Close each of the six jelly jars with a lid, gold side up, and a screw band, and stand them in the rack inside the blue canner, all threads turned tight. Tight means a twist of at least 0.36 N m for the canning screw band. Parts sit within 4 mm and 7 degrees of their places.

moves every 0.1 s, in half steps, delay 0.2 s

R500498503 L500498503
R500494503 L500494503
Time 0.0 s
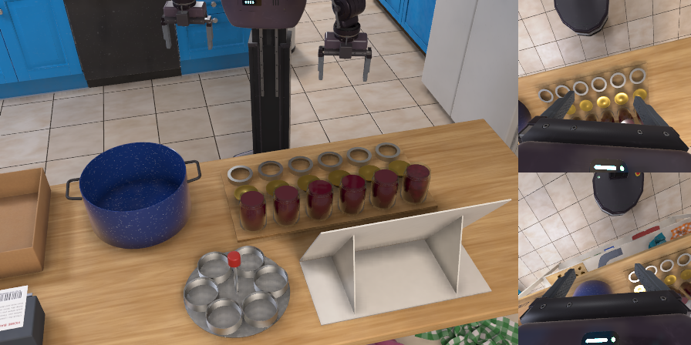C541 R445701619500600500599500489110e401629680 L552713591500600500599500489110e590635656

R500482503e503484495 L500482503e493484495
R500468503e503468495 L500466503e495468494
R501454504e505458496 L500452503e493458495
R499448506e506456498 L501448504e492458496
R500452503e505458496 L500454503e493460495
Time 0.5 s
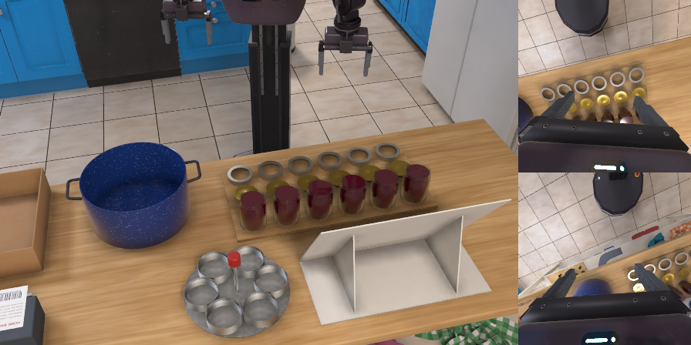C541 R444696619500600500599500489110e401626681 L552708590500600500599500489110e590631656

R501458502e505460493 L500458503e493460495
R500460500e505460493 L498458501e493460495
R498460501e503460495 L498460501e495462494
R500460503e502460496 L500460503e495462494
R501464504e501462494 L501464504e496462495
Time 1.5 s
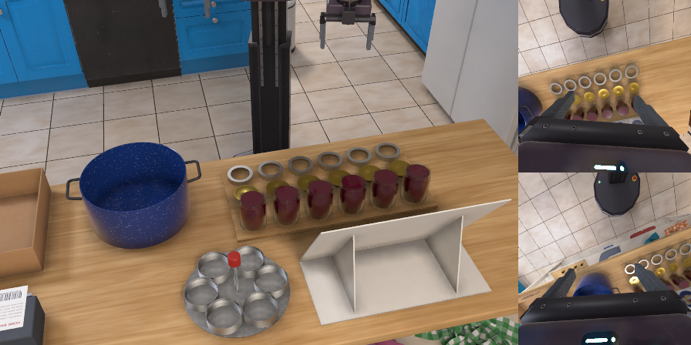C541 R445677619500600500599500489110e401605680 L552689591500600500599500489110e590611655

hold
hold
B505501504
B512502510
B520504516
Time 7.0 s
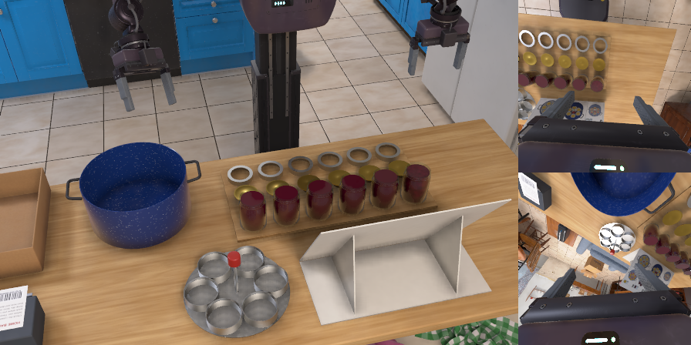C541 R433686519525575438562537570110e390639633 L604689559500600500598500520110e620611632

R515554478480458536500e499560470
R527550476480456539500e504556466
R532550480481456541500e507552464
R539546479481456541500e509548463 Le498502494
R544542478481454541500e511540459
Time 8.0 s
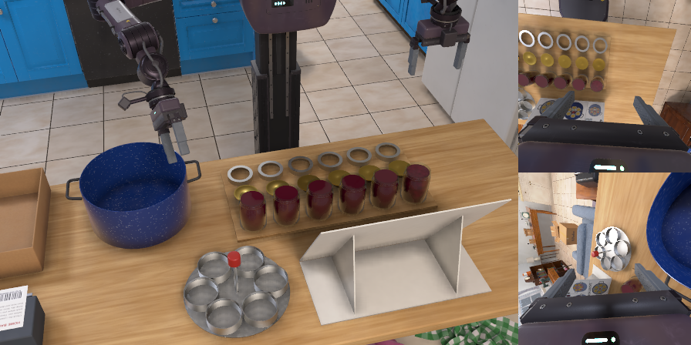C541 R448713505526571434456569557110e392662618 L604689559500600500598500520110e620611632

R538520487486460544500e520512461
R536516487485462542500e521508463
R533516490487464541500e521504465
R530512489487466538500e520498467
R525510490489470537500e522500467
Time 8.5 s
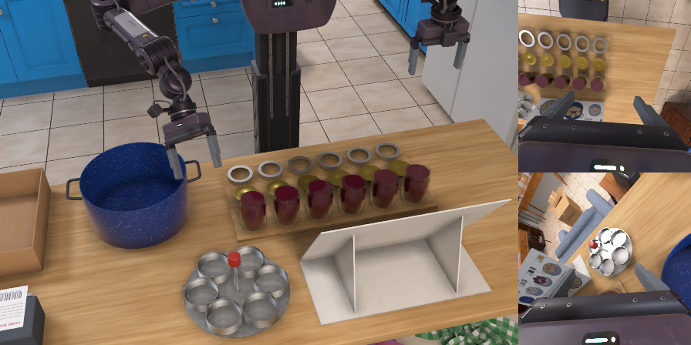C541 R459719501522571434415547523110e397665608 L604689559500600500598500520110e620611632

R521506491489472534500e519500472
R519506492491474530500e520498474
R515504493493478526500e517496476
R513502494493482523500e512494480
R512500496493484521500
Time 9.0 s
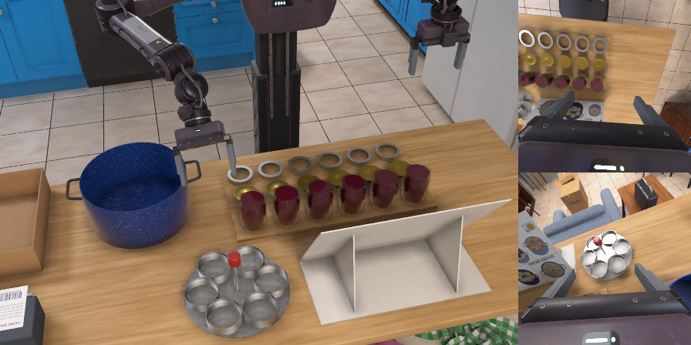C541 R465722497517571432402518494110e402664601 L604689559500600500598500520110e620611632

R509498498495488517500
R506500501497490512500
R504498499498494507500
R503498500498498504500
hold
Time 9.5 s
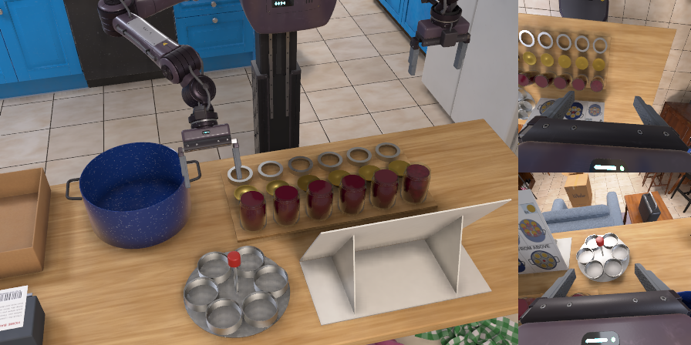C541 R467723496514571431402501480110e404663598 L604689559500600500598500520110e620611632

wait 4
R501496504
R499496506
hold
hold
hold
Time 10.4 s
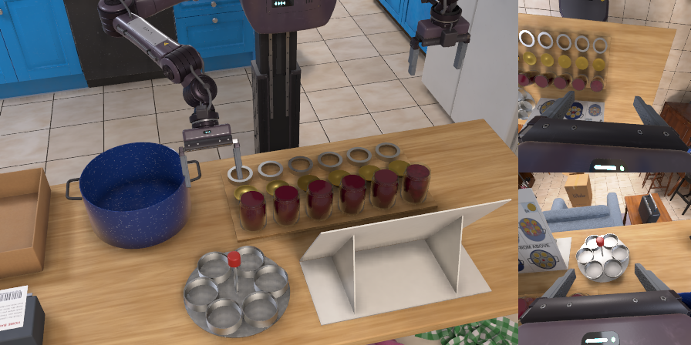C541 R467723496514571431402500480110e404663598 L604689559500600500598500520110e620611632

R505504491500500500460
R511514479500500500460
R518530458500500500460
R524542440
R528548429e563518445
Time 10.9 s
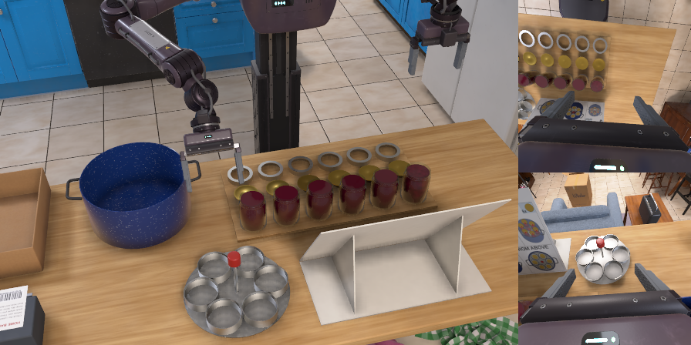C541 R468724493514571431402500480110e406664596 L604689559500600500598500520110e620611632

R530548428499498498460
R525536442499498498473
R519526462
R509514480
R504506492
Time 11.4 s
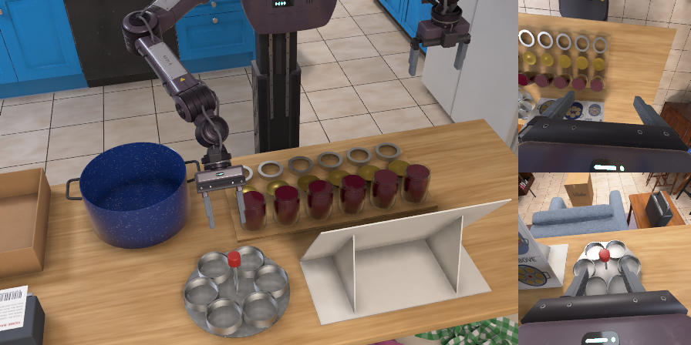C541 R476737474515571431402501479060e421669584 L604689558500600500598500520110e620611632

R500500497
hold
hold
hold
R502506496
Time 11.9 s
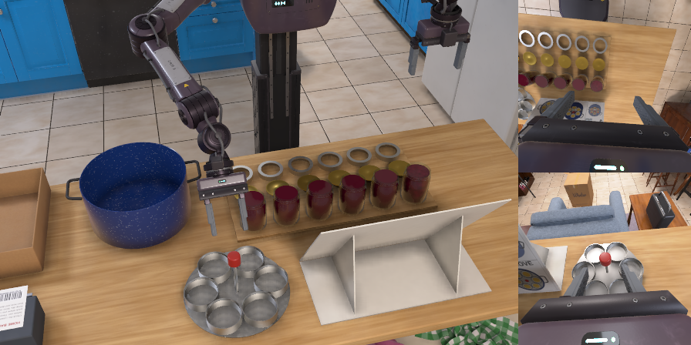C541 R476739471515571431402501479060e425671581 L604689559500600500598500520110e621611632

R503514488
R505526473498502501500
R507536461
R508542458
R509540460500500500500
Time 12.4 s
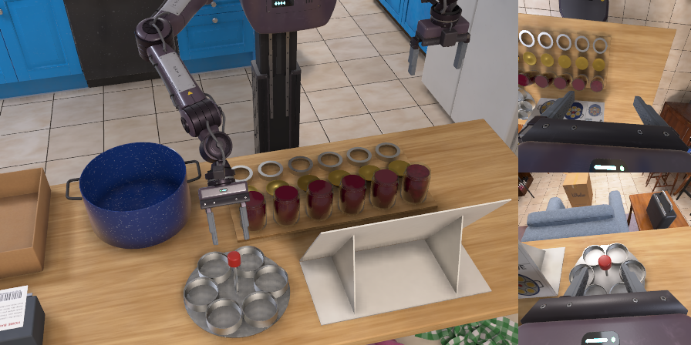C541 R477742468514571431402500480060e429672579 L604689559500600500598500520110e621611632

R506528472
R503514485
R499506496
hold
hold
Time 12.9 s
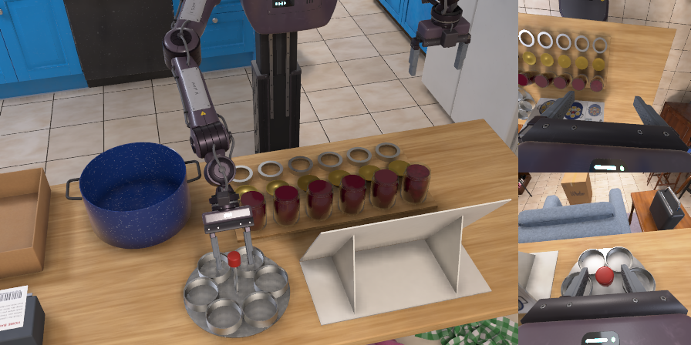C541 R479752457514571431402500480060e446677575 L604689559500600500598500520110e621611633

R499496506500500500460
R499498506500500500460
R499496506500500500460
hold
R499496506500500500461
hold
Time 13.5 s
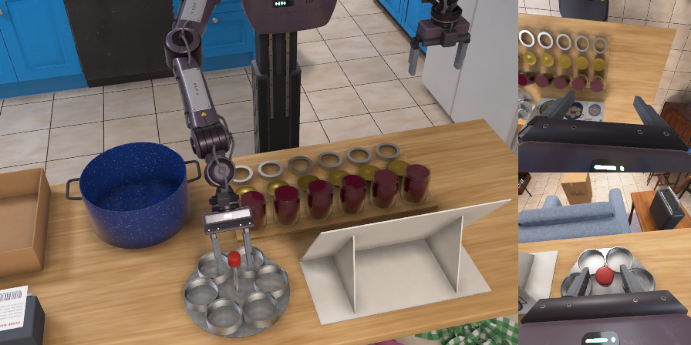C541 R479753457514571431402500480049e447678575 L604689559500600500598500520110e621611632

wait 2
R501496504
R499486506
R499468506
R500438503
R501412504
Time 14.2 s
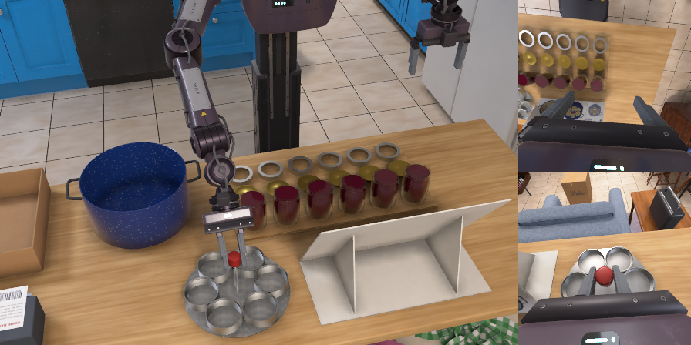C541 R479752458514571431402500480029e447677575 L604689559500600500598500520110e621611633

R499396506
R499392506
R497392510
R491396515
R475412530
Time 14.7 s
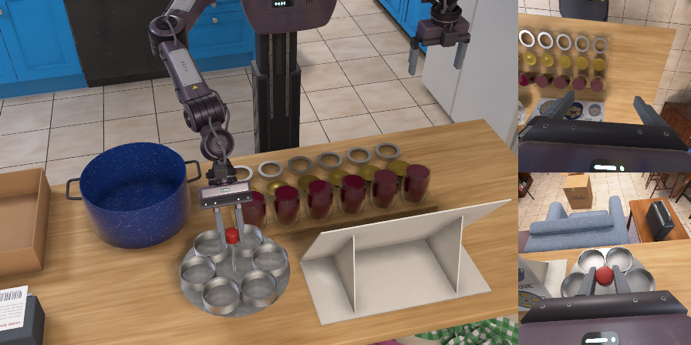C541 R479730458514571431402500480029e438667575 L604689559500600500598500520110e621611633

R461434544
R459460545
R467480539
R479494525
R490496513
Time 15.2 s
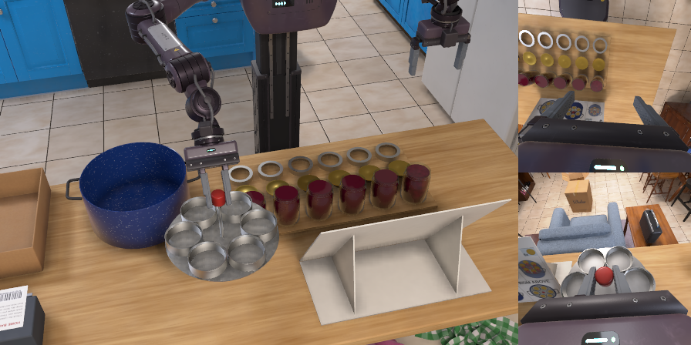C541 R473711464514571431402500480029e425659580 L604689559500600500598500520110e621611633

hold
hold
hold
hold
hold
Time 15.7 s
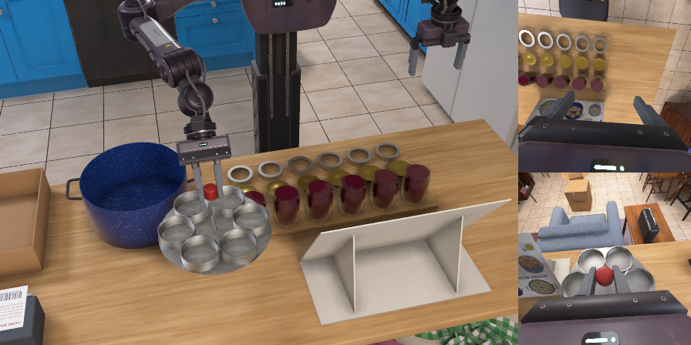C541 R469710468514571431402500480029e421659582 L604689558500600500598500520110e621611632

hold
R493496513 L494504502500510500469
R483496524498500501500 L486508501500524500500
R465496540 L473514501500546500500
R451496557 L458518502500568500500e478494482
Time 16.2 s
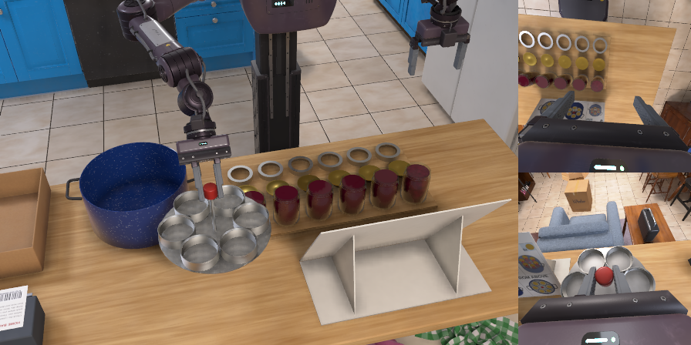C541 R468710469514571431402500480029e420659583 L603689559500600500599500517110e620611632

R433496571 L447524501500584500500e473492478
R427496578 L442526498498594501500e470494475
R425496580 L442530498498600501500e475504469
R426498581 L442530498500600500500e478510466
R428498580 L443532496500600500500e482518461
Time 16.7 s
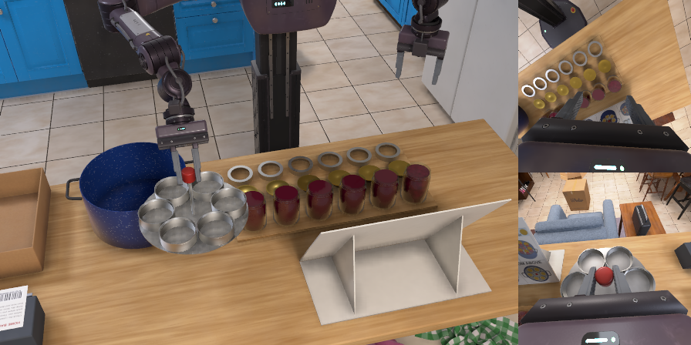C541 R453710484514571431402500480029e404659597 L591695557500600500588500452079e616609629

R428498580 L443532496498600501500e477516465
R428496583 L445530498498600501500e477516465
R426496584 L443528499500600500500e470512465
R425496582 L442530498500600500500e466514463
R428498580 L442534498498600501500e466518463
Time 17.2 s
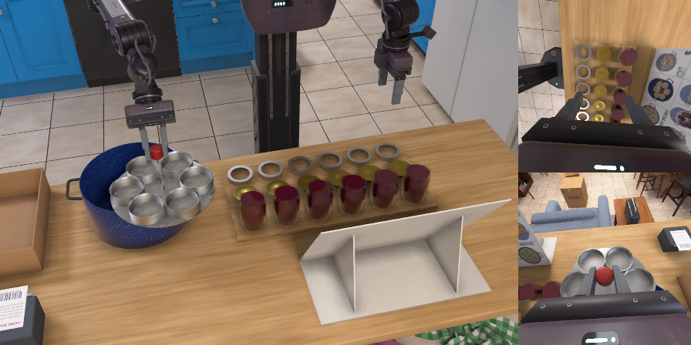C541 R433710506514571431402500480029e391657622 L575704556500600500512500401079e611612620

R435500572 L442544498498600501500
R446504561 L443554496498598501500
R464522541e500500538 L446570497500594500500e454530458
R481544525 L452584497500586500500e458544454
R493560511 L465596497498566501500e470558455
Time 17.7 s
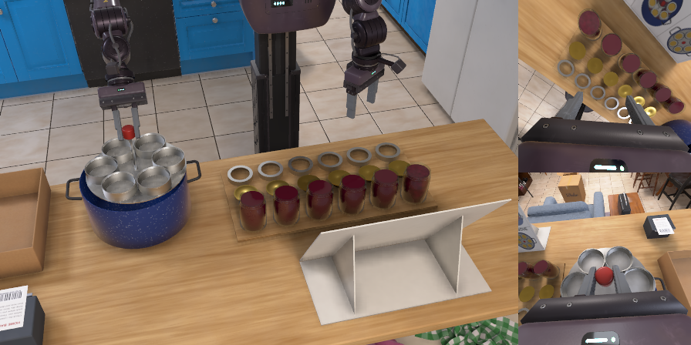C541 R414711525514571431402500480029e387654647 L558715554500600500426500433079e601616611

R498568504 L479600499498542501500e481568459
R502570503 L491600502498520501500e491578463
R504568505 L500594503e498576471
R502568506 L504574505e497562480
R502564506 L502550506e497548487
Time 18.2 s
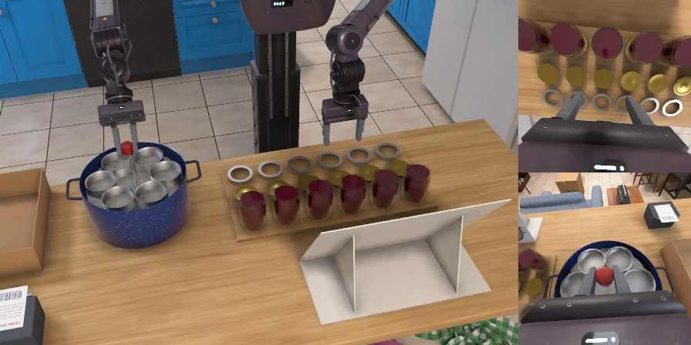C541 R411728528514571431402500480029e387654647 L549741553500600500402500480079e594632600

R499554506 L501528504e498538491
R501538504 L502514503e502524496
R502522503 Le498514497
R502508503
hold
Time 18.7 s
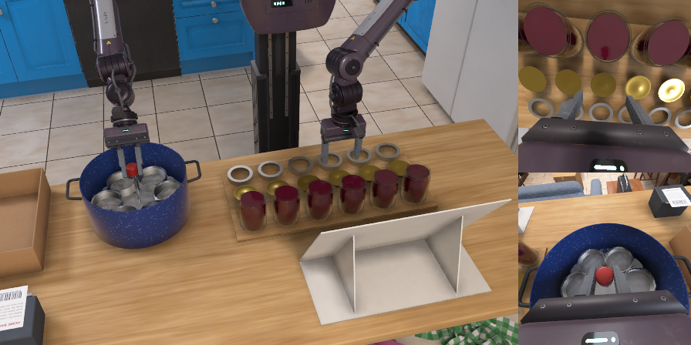C541 R411745528514571431402500480029e387655640 L549755553500600500402500480079e595643597

R502496503
hold
hold
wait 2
L502498506
R504494505
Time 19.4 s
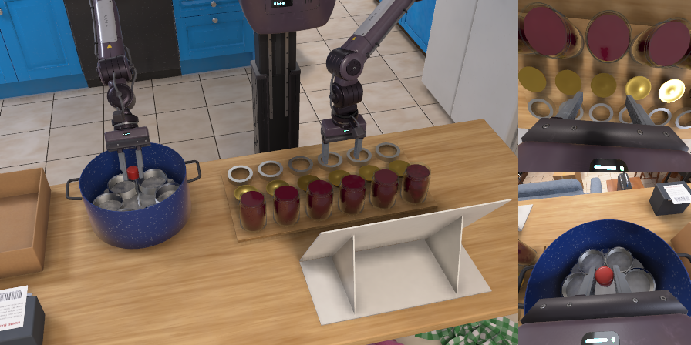C541 R411747528514571431402500480029e387656639 L549755553500600500402500480079e595644597

hold
hold
R501496502 L502498503
hold
R501504502
R501510502
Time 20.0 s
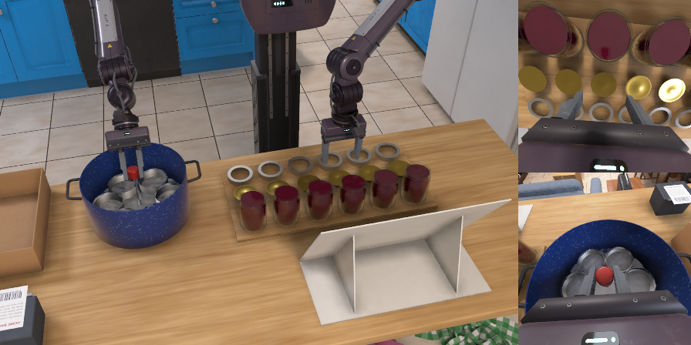C541 R411746528514571431402500480029e387656639 L550755554500600500402500480079e596644597

R502514503
R500516503
R500512503
R502506503 L502498503
hold
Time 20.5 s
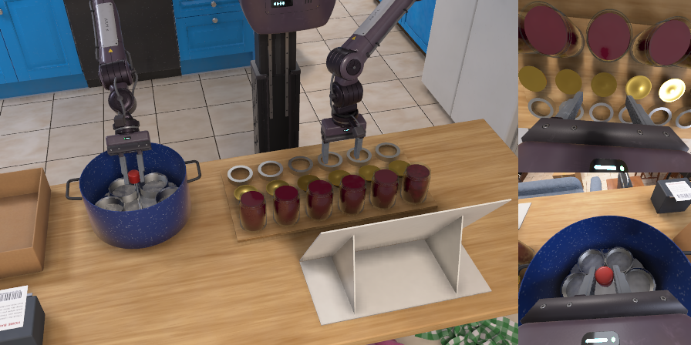C541 R411750528514571431402500480029e387656637 L550755554500600500402500480079e596644597

hold
hold
hold
R501498504500500500526
hold
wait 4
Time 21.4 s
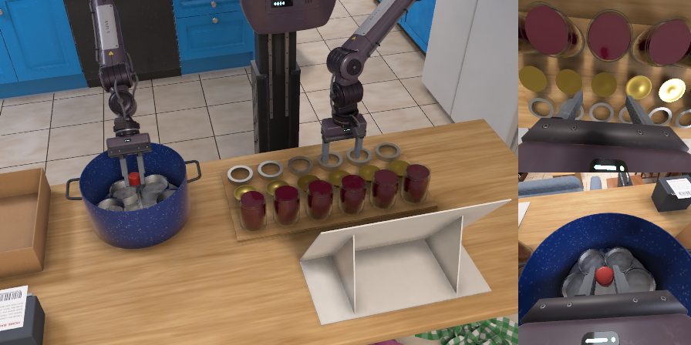C541 R411751528514571431402500480029e388656636 L550754554500600500402500480079e596644597

hold
R501498502
R501494507
R500486516
R497470528
R498452545501500502500
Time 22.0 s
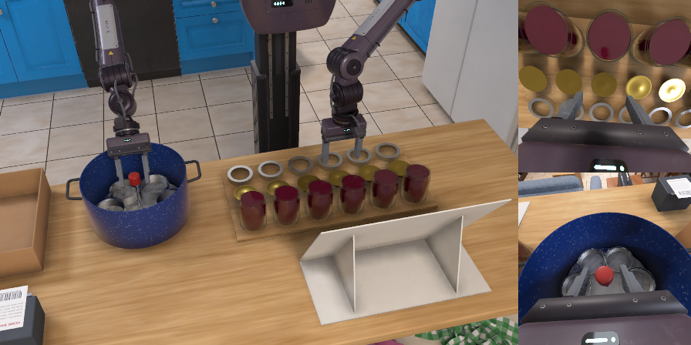C541 R411751528514571431402500480055e387656636 L550755554500600500402500480079e596644597

R510440551510500503524
R534436547524500504500
R563442534532500505500
R587458520537500509500
R601476509537500509500
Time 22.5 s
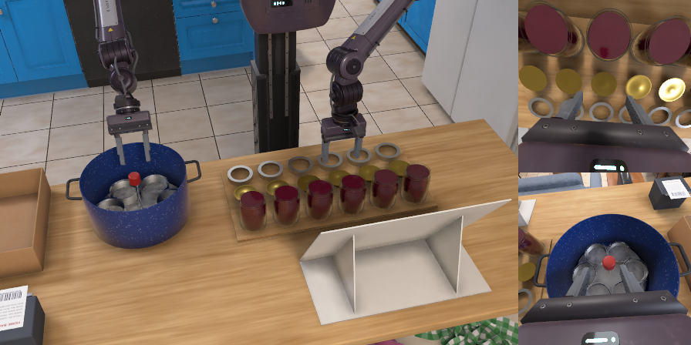C541 R413739539513576437402500480055e387652649 L550754554500600500402500480079e596644597

R608488501533500507500
R611496499531500506500
R614500499528500506500
R614506499527500505500e557516363
R610516500527500505500e574506368
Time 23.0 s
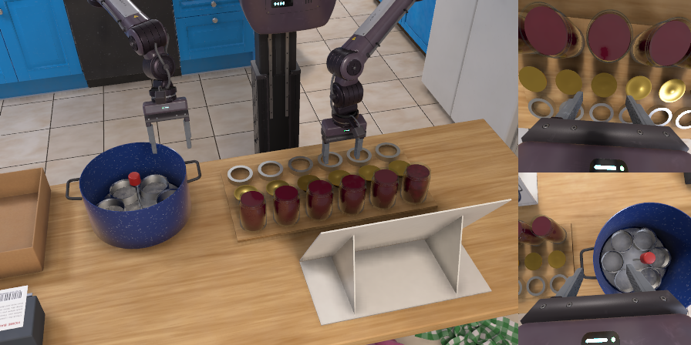C541 R439733541507593464402500480079e390657625 L550755553500600500402500480079e596644597

R604532499525500506500e581498380
R598550501525500506500e588496395
R587558500521500504500e589488409
R575564502518498504500e588486425
R557556501512500503500e573504447
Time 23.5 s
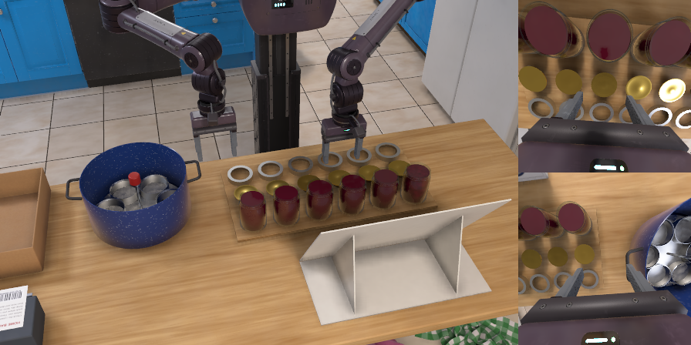C541 R468740540502599487402500480079e409659592 L550754554500600500402500480079e596644598

R541540501508500501500e555514464
R525526503506500501500e538512477
R515512503
R508504504
R502500503500500500500
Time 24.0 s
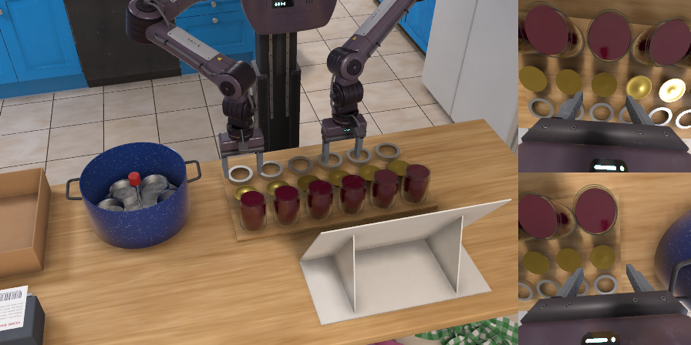C541 R482754539500600499402500480079e426659579 L550755554500600500402500480079e596644597

hold
hold
R501508502 L501508502
R502520503 L502520503
R501538504 L504538502
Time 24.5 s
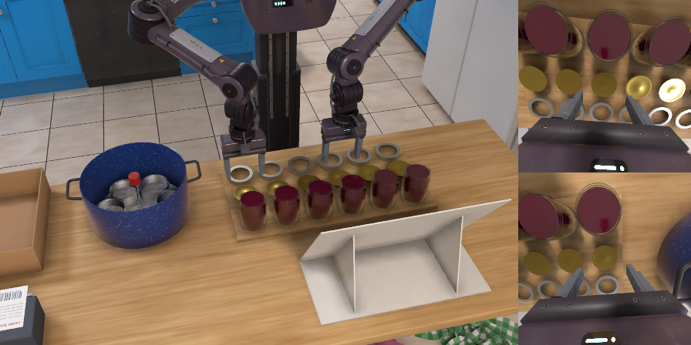C541 R483755539500600500402500480079e427659579 L550755554500600500402500480079e596644597

R501550502 L503552500e494546492
R501558502 L501558502e494556492
R501554502 L502556503e491552495
R502540503 L502540503500500500500
R501524504 L502524503
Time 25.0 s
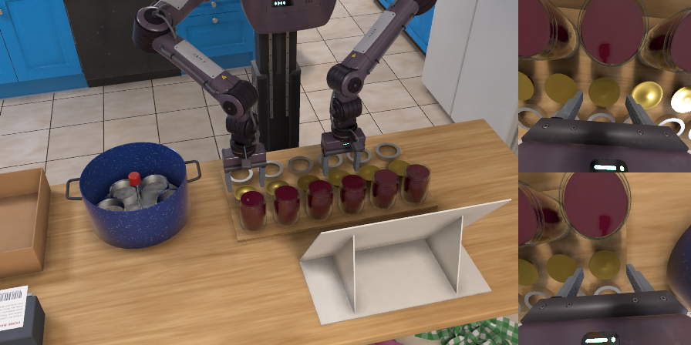C541 R483768539500600500402500480079e429664578 L550767553500600500402500480079e594653596

R501510504 L501510504
hold
hold
R501496502500500500485 L501498502500500500485
hold
R501498502
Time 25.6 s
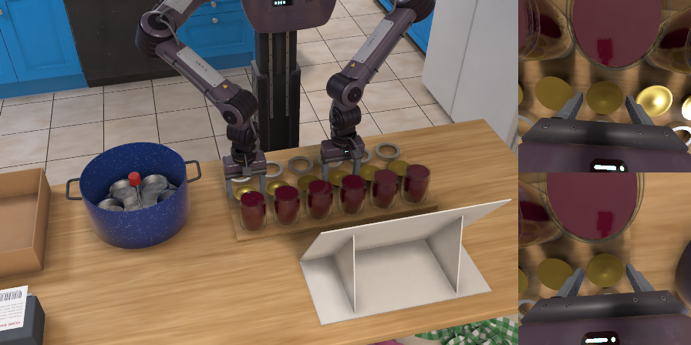C541 R483773540500600500402500480079e431667578 L550772553500600500402500480079e593657595

hold
hold
hold
R501496502 L502496503
R501484502 L501484502
